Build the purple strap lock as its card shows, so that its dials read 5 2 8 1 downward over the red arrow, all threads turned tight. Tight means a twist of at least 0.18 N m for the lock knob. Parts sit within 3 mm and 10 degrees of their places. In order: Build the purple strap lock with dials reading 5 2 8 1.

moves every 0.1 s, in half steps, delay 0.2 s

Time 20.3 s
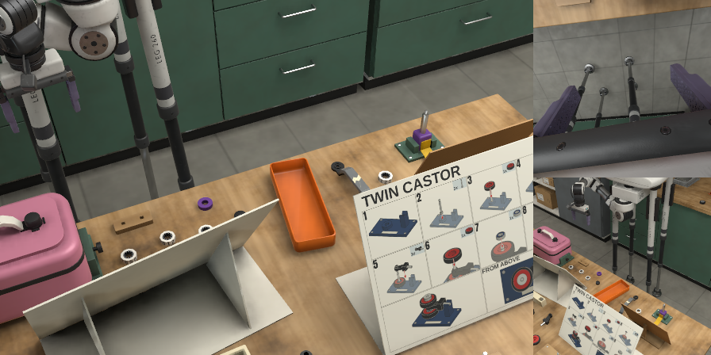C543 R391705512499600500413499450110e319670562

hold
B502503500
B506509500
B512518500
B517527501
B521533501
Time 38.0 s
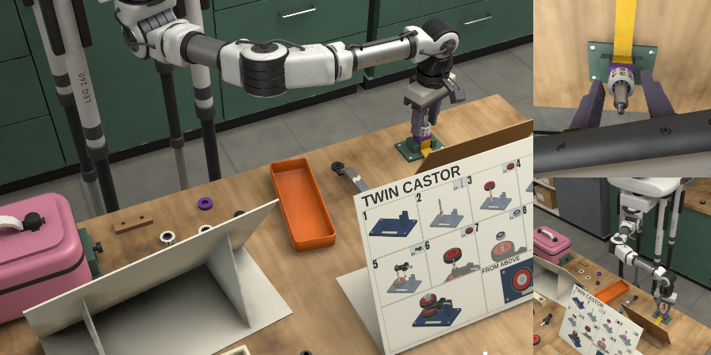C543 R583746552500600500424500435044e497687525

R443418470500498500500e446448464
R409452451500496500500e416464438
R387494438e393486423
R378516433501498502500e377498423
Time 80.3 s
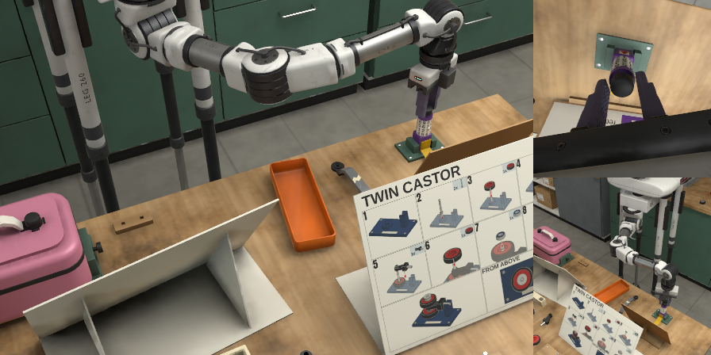C543 R583736552500600500569500573033e498692525

hold
hold
R500500500500508500500
R500500500500550500500e500494500
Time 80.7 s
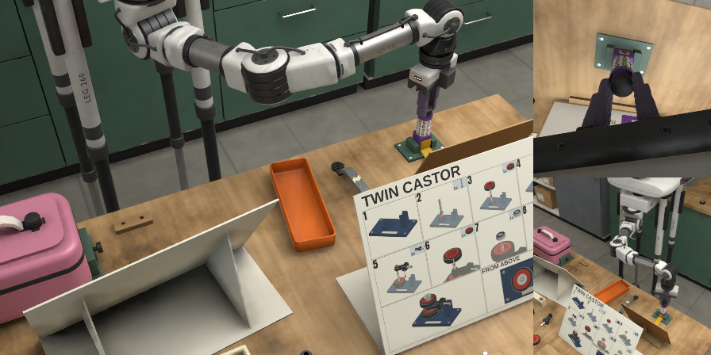C543 R583736552500600500569500573025e498692525

R500500500500594500500
R500500500498616501500e497496500
R500500500498620501500
R500500500498620501500e498490501
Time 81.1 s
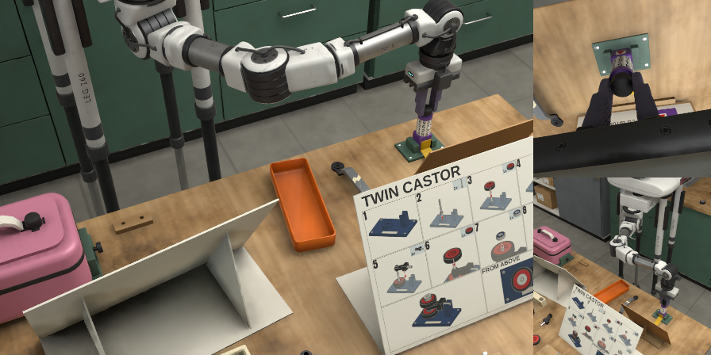C543 R583736552500600500594500534024e498691525

R499500498498620501500
R499500498498620501500e497490500
R497500500500622503500
R498500501500622503500e503496503
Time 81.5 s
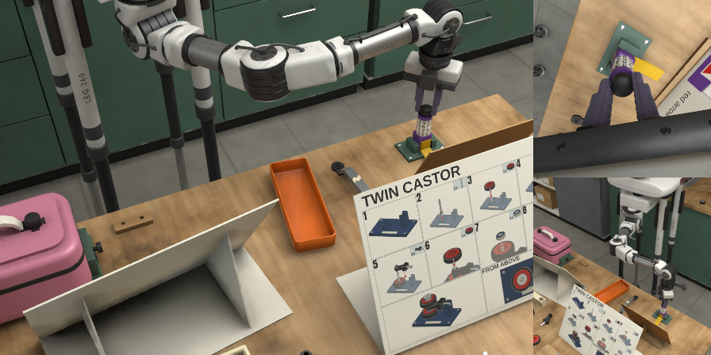C543 R584736552501600500579499439024e498690525

R498500501500620503500
R498500501500620503500e500490503
R498500501500620503500
R498500501501620502500e497492500
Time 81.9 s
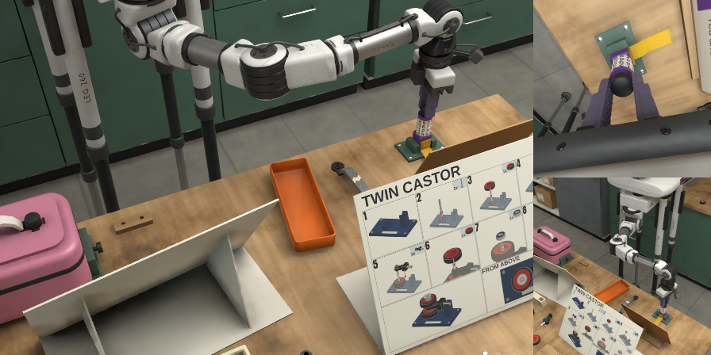C543 R584736552501600500512500401024e498689525

R498500501501620502500
R498500501500620503500e500490503
R498500501498620501500
R498500501498620501500e500486503
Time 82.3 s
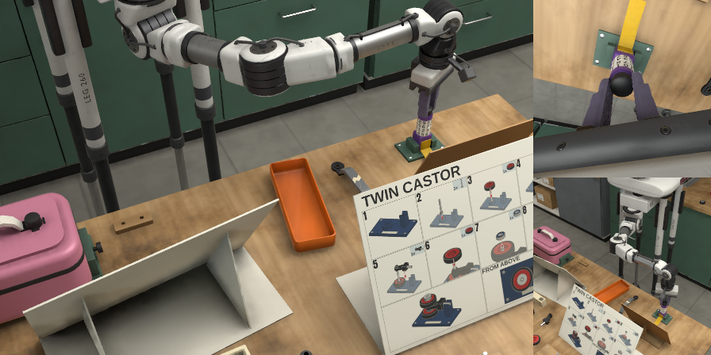C543 R584736552500600500422500437024e497687525

R498500501498620501500
R498500501498620501500
R500500503500620503500e498488504
R500500503501622502500
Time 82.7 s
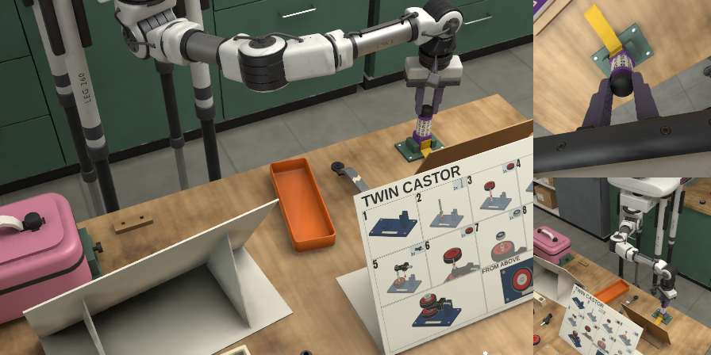C543 R583736552501600500401501510024e497685525

R500500503501614502510
R500500503501570502508e501488504
R500500503501524502500
R501500502501504502500
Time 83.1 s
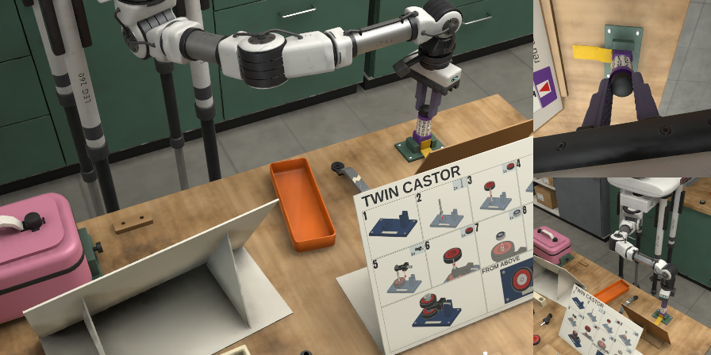C543 R583736552501600500443501582024e497682526

hold
hold
hold
hold
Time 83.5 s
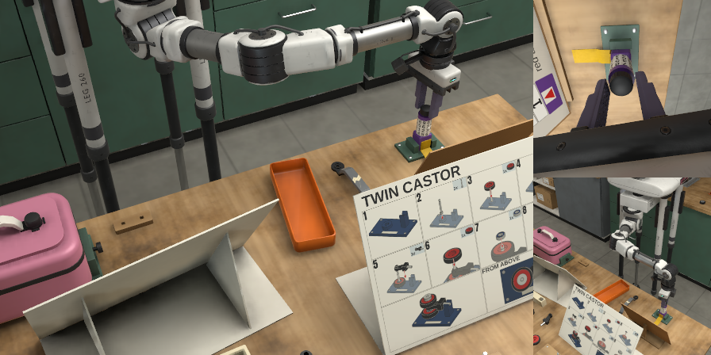C543 R584736552500600500444500583032e497682526

R500500500500450500500
R499500498500400500500
R500500500500382500500e502512499
R500500500502380499500
R500498500502380499500e502508499
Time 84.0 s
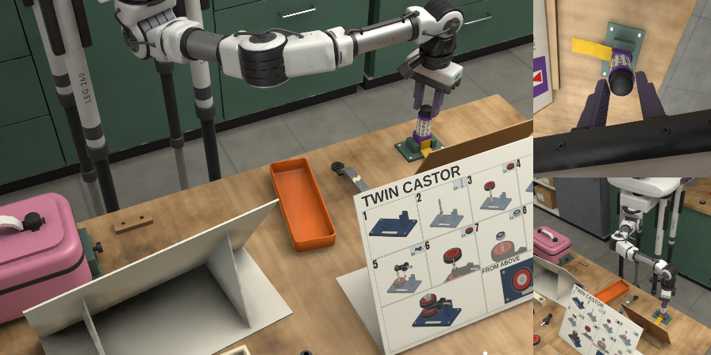C543 R583736552500600500413500549032e497684526

R499500498502380499500
R500500500499380498500e502508499
R500502500499380498500
R500500500500380500500e500506500
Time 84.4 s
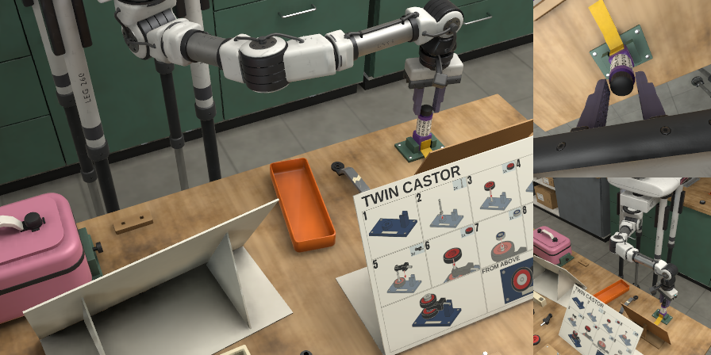C543 R583736552500600500404500473032e497686525

R500500500501380502500
R500500500502378499500e503504500
R500502500502378499500
R499500498500380500500
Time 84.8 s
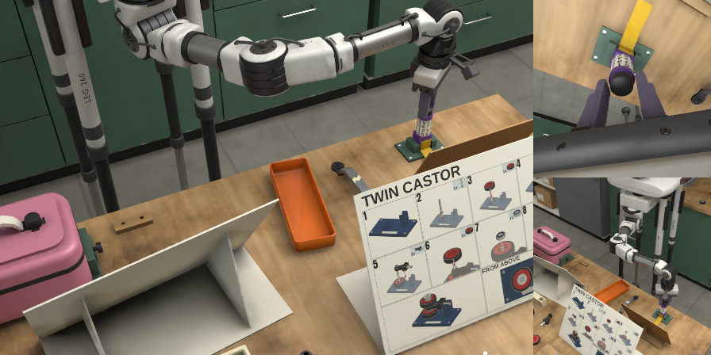C543 R583736552500600500471500404032e498688525

R500500500500380500500e500506500
R500500500502380499500
R500500500502380499500e499504498
R500502500500380500500
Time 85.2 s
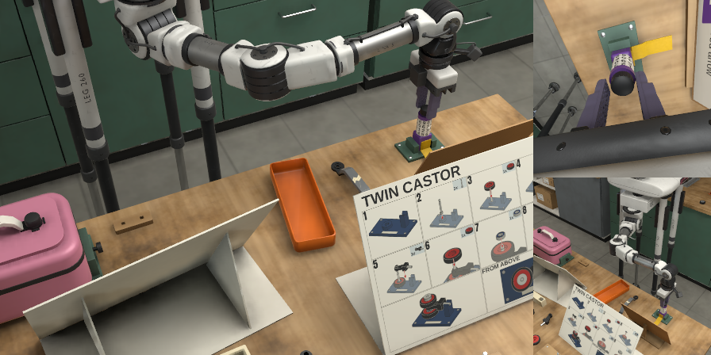C543 R583736552500600500557500418032e498690525

R500500500500380500500e501504502
R501500502502380499500
R500498500502380499500e500502500
R500500500500380497500
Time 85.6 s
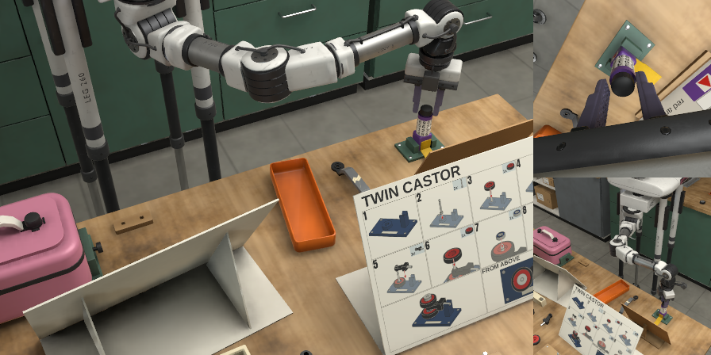C543 R583736552499600500598501482032e498691525

R500500500499388498467e500498500
R500500500500430500500
R500500500500474500500
hold
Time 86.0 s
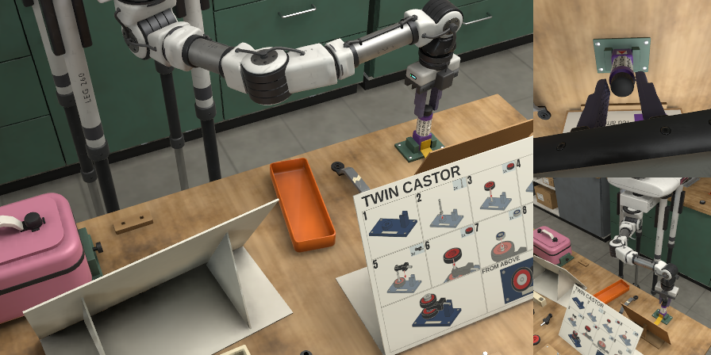C543 R583736552500600500577500564032e498692525

R500500500500508500500
R500500500500550500500
R500500500500594500500e500494500
R500500500500616500500
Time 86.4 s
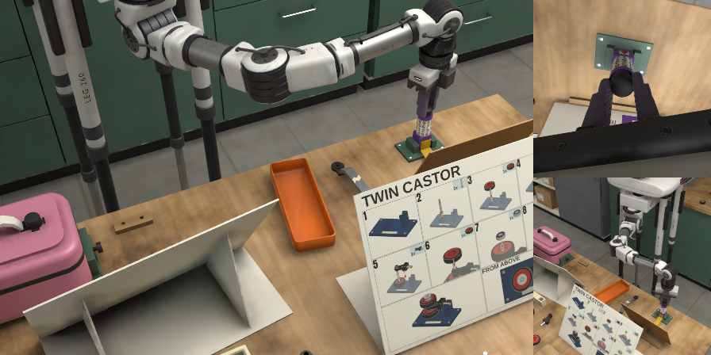C543 R583736552500600500573500568025e498692525

R500500500498620501500
R499500498498622501500e500496500
R499500498498620501500
R499500498500620503500e498490501
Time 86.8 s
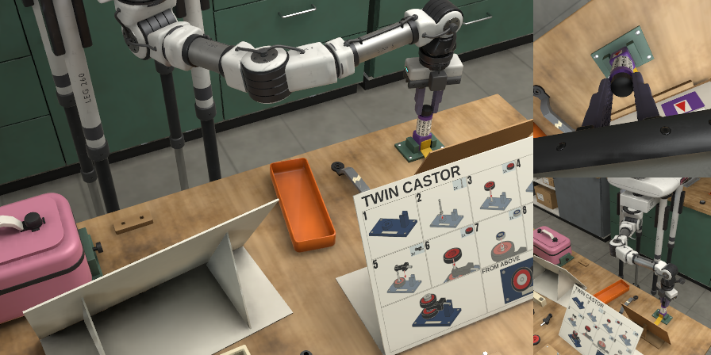C543 R584736552500600500599500490025e498691525

R497500500500620503500
R497500500500622503500e498490501
R497500500500622503500
R497500500500620503500e503492503
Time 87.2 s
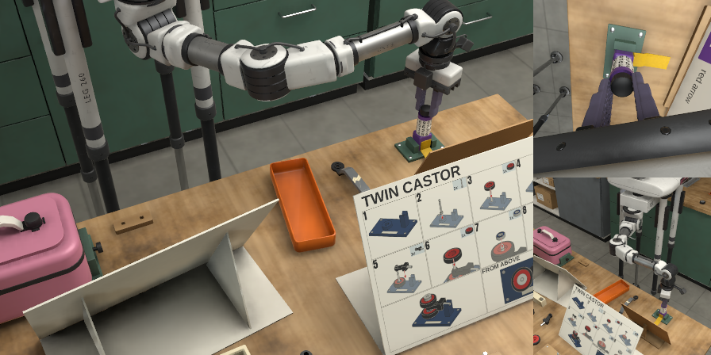C543 R584736552501600500554500416025e497689525

R497500500500620503500
R498500501500620503500e500492503
R498500501500620503500
R498500501501620502500e497492500
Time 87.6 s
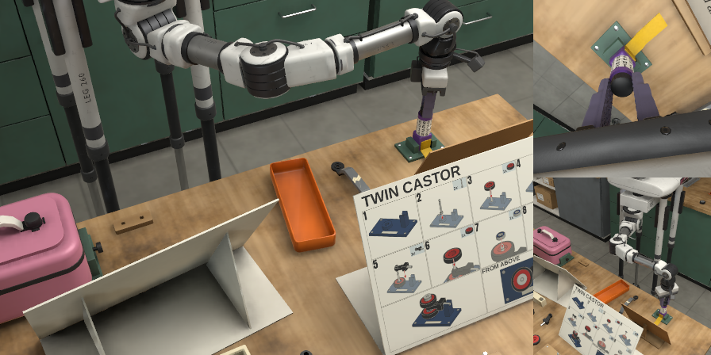C543 R584736552501600500478500402025e497688525

R498500501501620502500
R498500501500620503500e497486503
R498500501500620503500
R498500501498620501500
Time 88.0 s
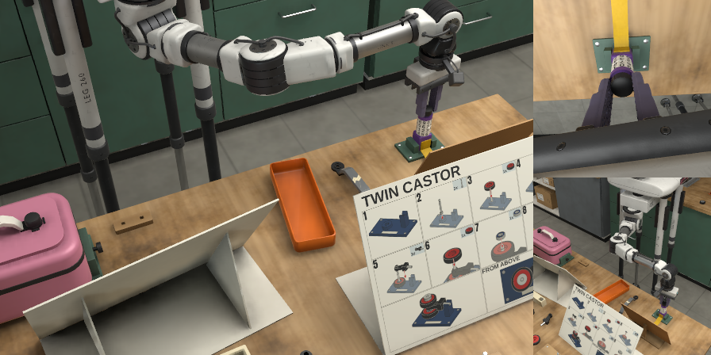C543 R584736552501600500406501466025e497686525

R500500503498620501500e501488504
R500500503500622503500
R500500503500614503510e502490506
R500500503501570502508
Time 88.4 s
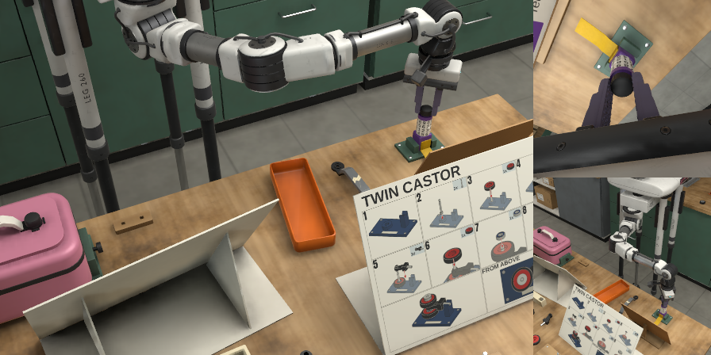C543 R583736552501600500409501542025e497684525

R500500503501524502500
hold
R500500500500500500500
hold
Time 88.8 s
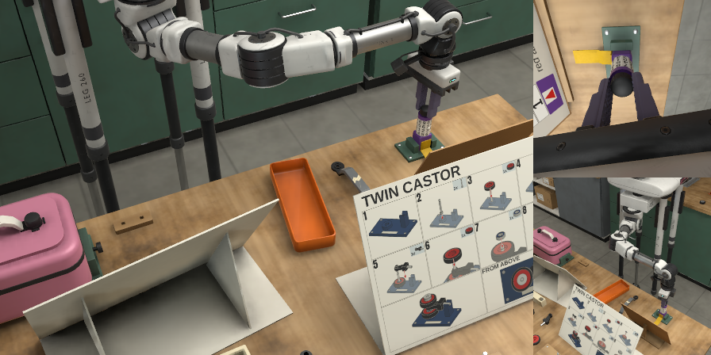C543 R583736552500600500444500583033e497683526

hold
hold
R500500500500450500500
R500500500500400500500e503506500
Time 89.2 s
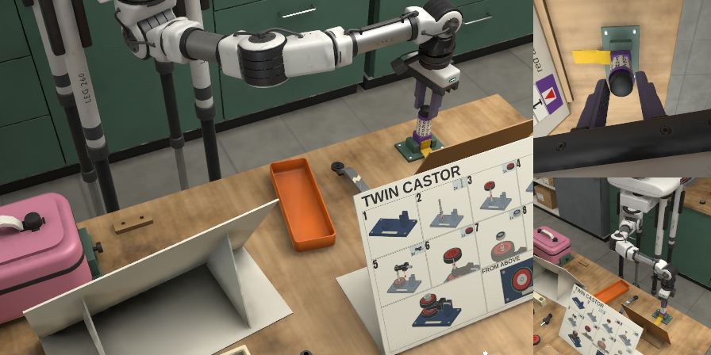C543 R583737552500600500444500583033e497683526

R500500500500382500500
R500498500502380499500e500510497
R500500500502380499500
R500502500500380500500e503508500
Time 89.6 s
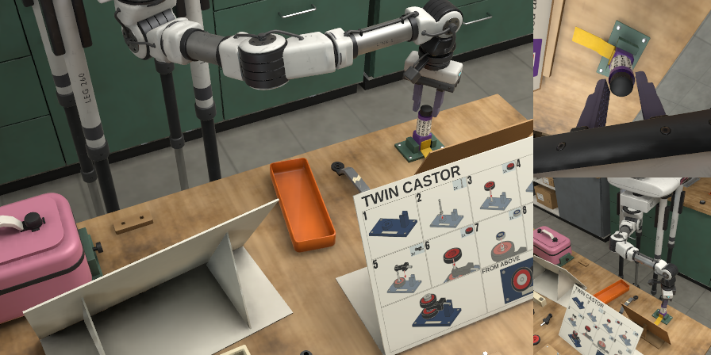C543 R583736552500600500408500539033e497685526

R500502500500380500500
R500500500500380500500e504504502
R500500500500380500500
R500500500502380499500
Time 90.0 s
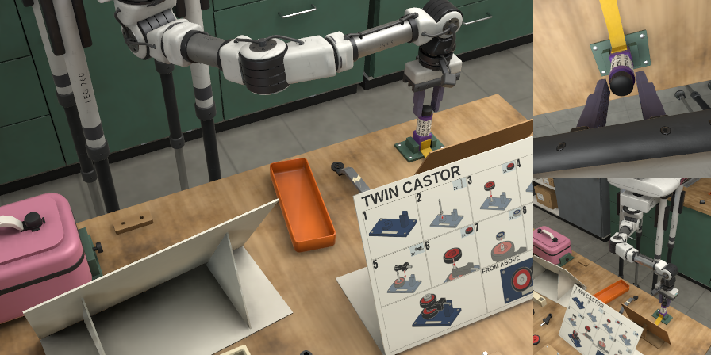C543 R583736552500600500412500452033e497687525

R500500500502380499500e502508499
R500500500500380500500
R500500500500378500500e501502502
R500500500500378500500
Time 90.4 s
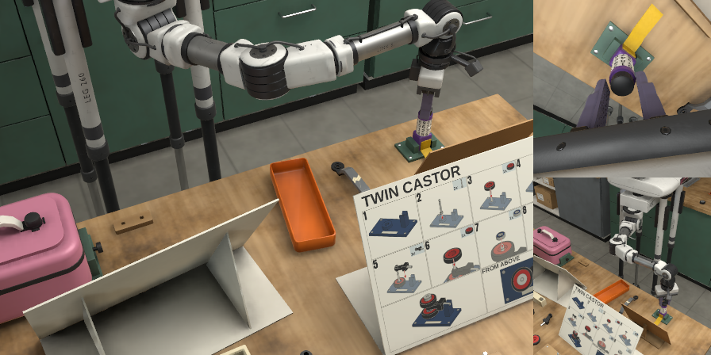C543 R583737552500600500482501402033e497689525

R499500498500380500500e500504500
R500500500502380499500
R500500500502380499500e499504498
R500500500502380499500
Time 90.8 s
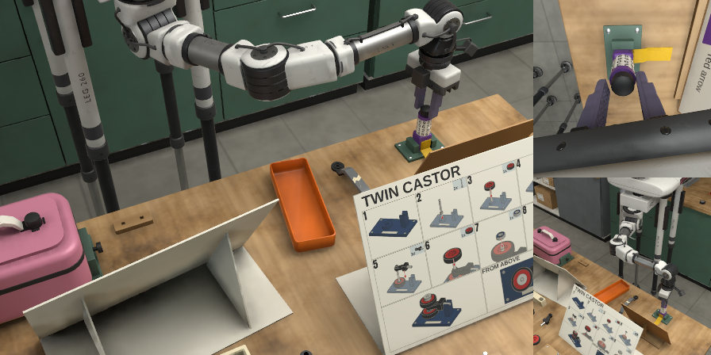C543 R583736552500600500574500433033e498690525

R500500500500380500500e501502502
R500502500500380500500
R500500500502380499500e500502500
R500500500502388499467
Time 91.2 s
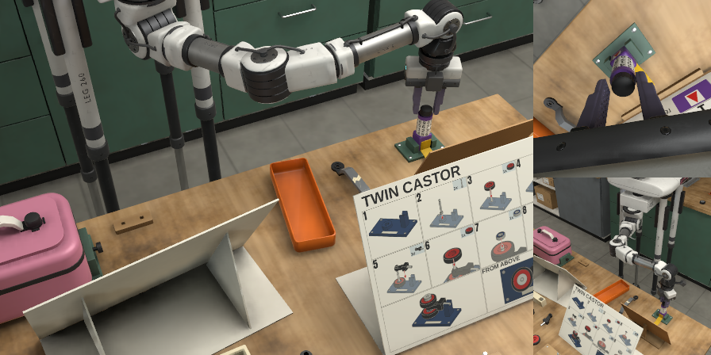C543 R583736552500600500599500516033e498691525

R502498499499430498500
R500500500499474498500
hold
hold
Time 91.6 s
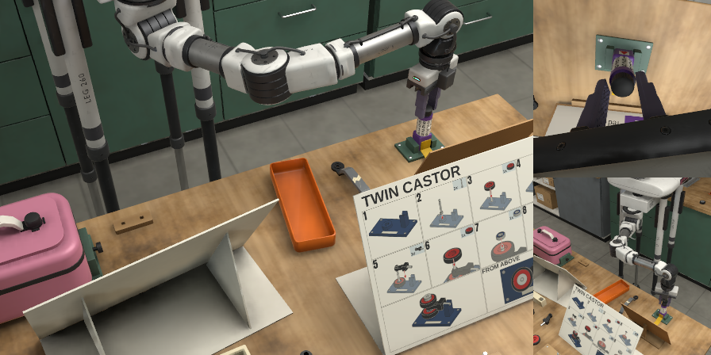C543 R583736552500600500570500571033e498692525

hold
R500500500501508502500
R500500500501550502500e501494502
R500500500500594500500
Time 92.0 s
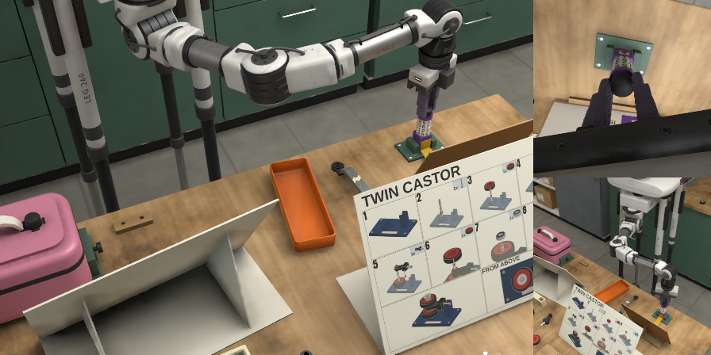C543 R583736552500600499569500573025e498692525

R500500500498616501500e497494500
R500500500498620501500
R499500498498620501500e500496500
R499500498498620501500
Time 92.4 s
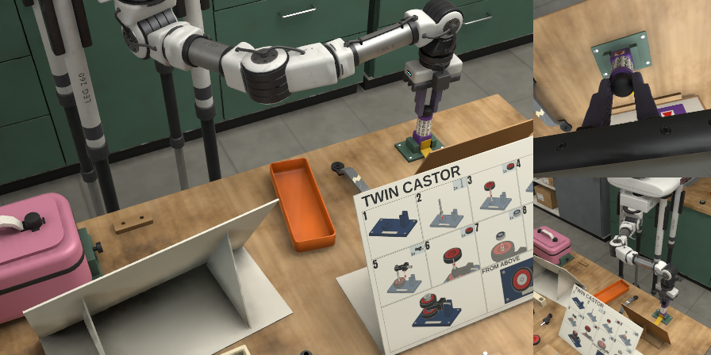C543 R583736552500600500597500523024e498691525

R499500498500622503500e503492503
R497500500500622503500
R497500500500620503500e503490503
R497500500500620503500
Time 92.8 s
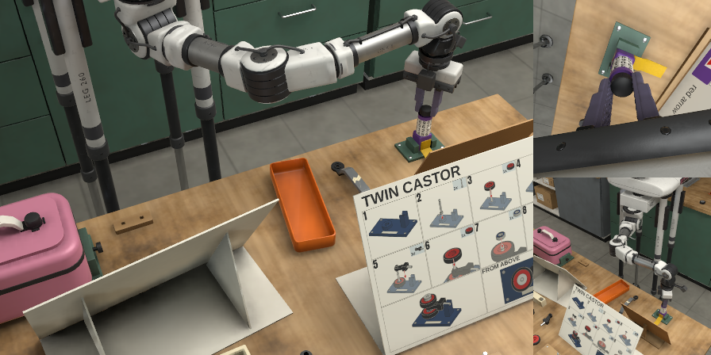C543 R584736552501600500571499430024e498690525

R497500500500620503500e498492501
R497500500500620503500
R498500501500620503500e500492503
R498500501501620502500
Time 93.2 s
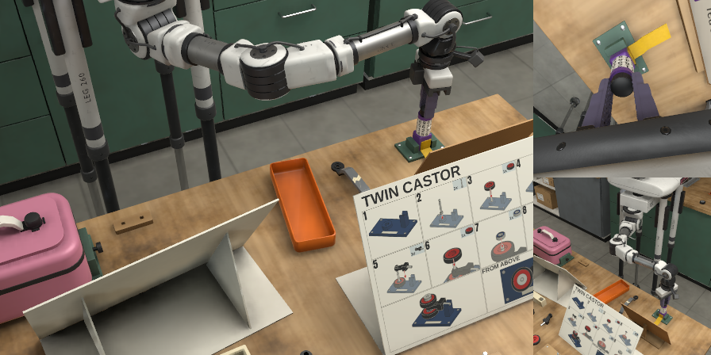C543 R584737552501600500490500401024e497689525

R498500501501620502500e498490501
R498500501501622502500
R498500501500622503500e500492503
R498500501500620503500
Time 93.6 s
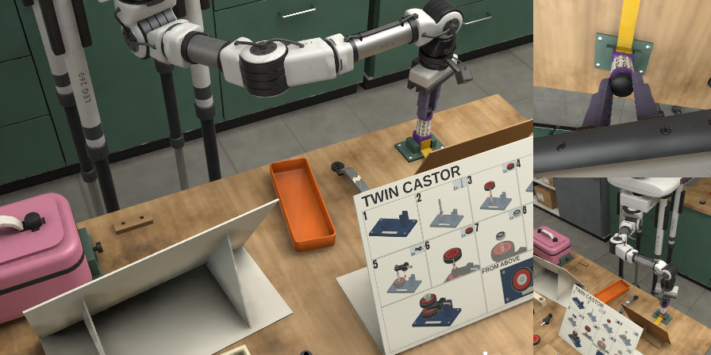C543 R584737552501600500423500437024e497687525

R498500501500620503500e501486504
R500500503500620503500
R500500503500620503500e502488506
R500500503500612503510
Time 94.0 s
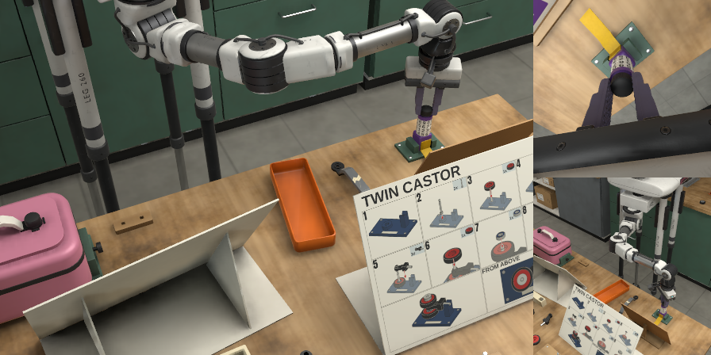C543 R583737552501600500405501532024e497685525

R500500503500570500508
R501500502500526500500
hold
hold
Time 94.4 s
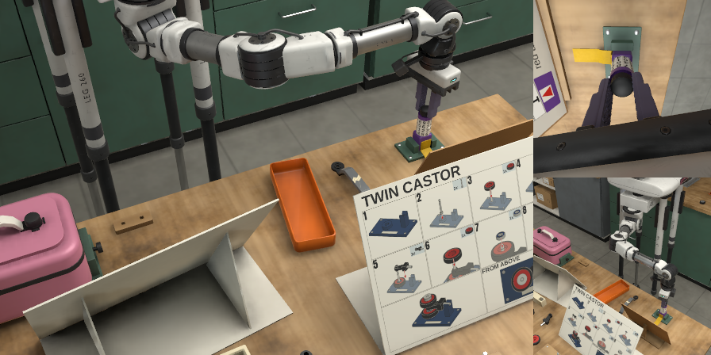C543 R583737552500600500443501582024e497684526

hold
hold
hold
R500500500500450500500e500500500
R500500500500400500500
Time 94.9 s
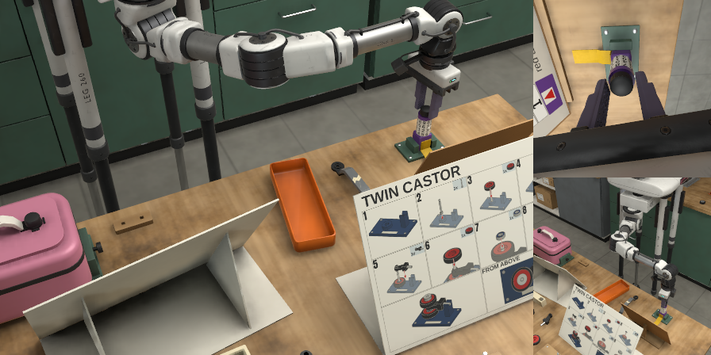C543 R583737552500600500444500583032e497684526

R500500500502382499500e500510497
R500500500502380499500
R499500498500380500500e502508499
R498500501500380500500
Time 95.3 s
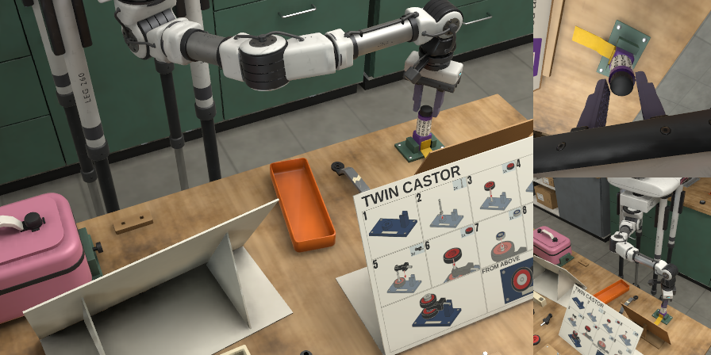C543 R584737552500600500408500539032e497685526

R500500500500380500500e503508500
R500500500500380500500
R500500500500380500500e500506500
R500500500502380499500
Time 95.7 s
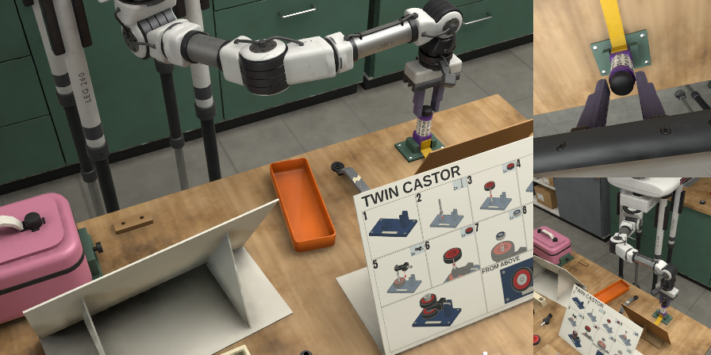C543 R583737552500600500418500443032e497688525

R500500500502380499500e502508499
R500502500500380500500
R500500500500378500500e501504502
R500500500500378500500
